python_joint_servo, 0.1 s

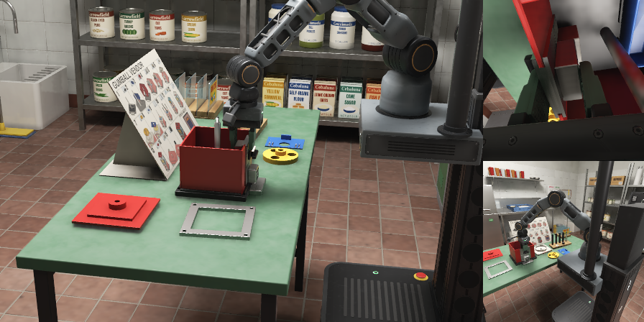R joints -35 44 88 0 48 126, 483 296 127, 0 0 -100, 100 -2 0, 35. Torso joints 491. Base. Camera 254 1904 718, 13 -92 -37, -99 -15 2
arm.servo_j([-0.610, 0.769, 1.540, 0.001, 0.830, 2.199])
arm.gripper.move(0.035)
torso.move(0.491)
base.move(0.000, 0.000, 0.000)

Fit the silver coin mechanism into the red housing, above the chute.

arm.servo_j([-0.610, 0.771, 1.541, 0.001, 0.830, 2.199])
arm.gripper.move(0.044)
